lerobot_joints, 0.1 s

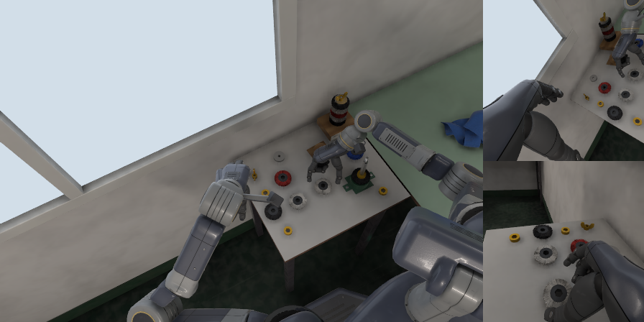R joints 44 52 -72 65 95 -77 -37, 489 -130 55, -42 28 -86, 56 83 0, 50, tips 15 3 125, 15 91 126, 6 44 74, -9 40 66, -21 39 59. L joints 48 82 -51 113 78 -97 27, 442 148 339, 0 0 -100, -87 50 0, 96, tips 15 12 123, 21 -106 124, 4 -106 125, -13 -107 122, -28 -104 102. Torso joints 535. Base. Camera 36 242 1247, 47 -12 -87, -44 -89 -11
{"right_j1.pos": 44.0, "right_j2.pos": 52.4, "right_j3.pos": -72.4, "right_j4.pos": 64.9, "right_j5.pos": 94.8, "right_j6.pos": -76.7, "right_j7.pos": -36.6, "right_grip.pos": 52, "right_thumb_x.pos": 14.7, "right_thumb_y.pos": 2.6, "right_thumb_z.pos": 124.6, "right_index_x.pos": 15.0, "right_index_y.pos": 91.3, "right_index_z.pos": 125.8, "right_middle_x.pos": 6.5, "right_middle_y.pos": 43.8, "right_middle_z.pos": 74.3, "right_ring_x.pos": -9.5, "right_ring_y.pos": 40.2, "right_ring_z.pos": 66.4, "right_little_x.pos": -21.2, "right_little_y.pos": 39.3, "right_little_z.pos": 59.2, "left_j1.pos": 47.9, "left_j2.pos": 82.2, "left_j3.pos": -51.2, "left_j4.pos": 113.0, "left_j5.pos": 77.7, "left_j6.pos": -96.5, "left_j7.pos": 26.9, "left_grip.pos": 100, "left_thumb_x.pos": 15.1, "left_thumb_y.pos": 12.0, "left_thumb_z.pos": 123.1, "left_index_x.pos": 21.1, "left_index_y.pos": -105.7, "left_index_z.pos": 124.2, "left_middle_x.pos": 4.0, "left_middle_y.pos": -106.2, "left_middle_z.pos": 125.3, "left_ring_x.pos": -12.5, "left_ring_y.pos": -106.9, "left_ring_z.pos": 121.5, "left_little_x.pos": -28.1, "left_little_y.pos": -104.4, "left_little_z.pos": 102.2, "t1.pos": 534.5, "forward.pos": 0.0, "left.pos": 0.0, "turn_left.pos": 0.0}

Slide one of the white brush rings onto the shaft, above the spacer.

{"right_j1.pos": 43.9, "right_j2.pos": 51.9, "right_j3.pos": -72.5, "right_j4.pos": 64.3, "right_j5.pos": 94.5, "right_j6.pos": -76.3, "right_j7.pos": -37.3, "right_grip.pos": 51, "right_thumb_x.pos": 14.7, "right_thumb_y.pos": 4.1, "right_thumb_z.pos": 124.6, "right_index_x.pos": 15.0, "right_index_y.pos": 90.4, "right_index_z.pos": 125.8, "right_middle_x.pos": 6.5, "right_middle_y.pos": 43.8, "right_middle_z.pos": 74.5, "right_ring_x.pos": -9.5, "right_ring_y.pos": 40.4, "right_ring_z.pos": 65.8, "right_little_x.pos": -21.0, "right_little_y.pos": 39.4, "right_little_z.pos": 59.2, "left_j1.pos": 47.9, "left_j2.pos": 82.2, "left_j3.pos": -51.2, "left_j4.pos": 112.9, "left_j5.pos": 77.7, "left_j6.pos": -96.5, "left_j7.pos": 26.9, "left_grip.pos": 100, "left_thumb_x.pos": 15.1, "left_thumb_y.pos": 12.0, "left_thumb_z.pos": 123.1, "left_index_x.pos": 21.1, "left_index_y.pos": -105.7, "left_index_z.pos": 124.2, "left_middle_x.pos": 4.0, "left_middle_y.pos": -106.2, "left_middle_z.pos": 125.3, "left_ring_x.pos": -12.5, "left_ring_y.pos": -106.9, "left_ring_z.pos": 121.5, "left_little_x.pos": -28.1, "left_little_y.pos": -104.4, "left_little_z.pos": 102.2, "t1.pos": 534.4, "forward.pos": 0.0, "left.pos": 0.2, "turn_left.pos": 0.0}
